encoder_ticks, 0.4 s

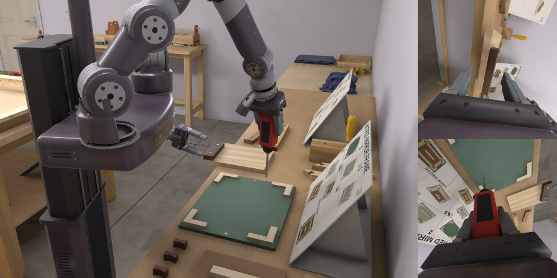R joints -30 39 -11 121 -127 -14 101, 429 79 268, 21 35 -91, -86 50 0, 46. L joints 105 86 27 67 -120 -75 -90, 182 453 33, 93 -25 -26, 25 -7 97, 66. Torso joints 880. Base. Camera 361 -927 659, -10 91 -39, 99 11 0
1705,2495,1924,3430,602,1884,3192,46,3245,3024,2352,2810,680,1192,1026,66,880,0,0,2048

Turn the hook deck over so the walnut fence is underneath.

1705,2494,1924,3431,601,1885,3193,36,3253,3240,2261,2622,678,990,1076,66,880,0,0,2048
